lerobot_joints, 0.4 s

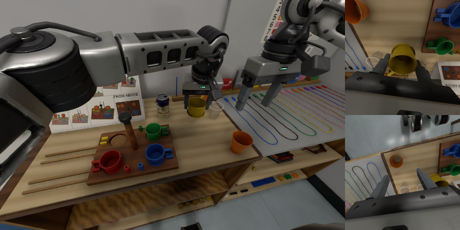R joints 100 71 -74 119 -74 111 -129, 345 -300 242, 0 0 -100, 0 100 0, 75. L joints 103 -20 -94 56 -86 84 -119, 451 -182 177, 20 -6 -98, 26 97 0, 65. Torso joints 344. Base. Head -13 41. Camera 122 -19 445, 73 -16 -66, -22 -98 0
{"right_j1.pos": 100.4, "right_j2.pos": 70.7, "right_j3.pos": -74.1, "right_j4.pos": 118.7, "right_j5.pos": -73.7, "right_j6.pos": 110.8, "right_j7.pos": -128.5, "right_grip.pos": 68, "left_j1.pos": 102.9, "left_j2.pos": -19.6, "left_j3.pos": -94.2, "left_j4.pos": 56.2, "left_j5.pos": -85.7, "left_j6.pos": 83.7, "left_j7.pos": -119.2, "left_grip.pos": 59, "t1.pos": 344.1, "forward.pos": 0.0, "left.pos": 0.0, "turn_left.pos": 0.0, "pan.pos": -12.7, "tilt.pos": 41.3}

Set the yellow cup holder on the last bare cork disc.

{"right_j1.pos": 100.4, "right_j2.pos": 70.7, "right_j3.pos": -74.1, "right_j4.pos": 118.7, "right_j5.pos": -73.7, "right_j6.pos": 110.8, "right_j7.pos": -128.5, "right_grip.pos": 68, "left_j1.pos": 106.7, "left_j2.pos": -11.6, "left_j3.pos": -95.3, "left_j4.pos": 55.6, "left_j5.pos": -83.3, "left_j6.pos": 91.1, "left_j7.pos": -95.2, "left_grip.pos": 51, "t1.pos": 344.1, "forward.pos": 0.0, "left.pos": 0.0, "turn_left.pos": 0.0, "pan.pos": -12.6, "tilt.pos": 41.2}
